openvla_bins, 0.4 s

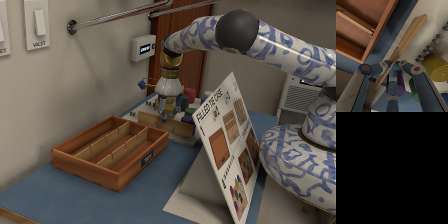R -8 20 1096, -10 92 39, 38 -33 86, 0, tips 0 -9 146, 6 5 144, -4 5 146. Base. Camera 1337, 10 -92 -39

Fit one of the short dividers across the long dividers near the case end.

130 102 106 125 128 128 73 128 128 128 128 128 128 128 128 128 128 128 128
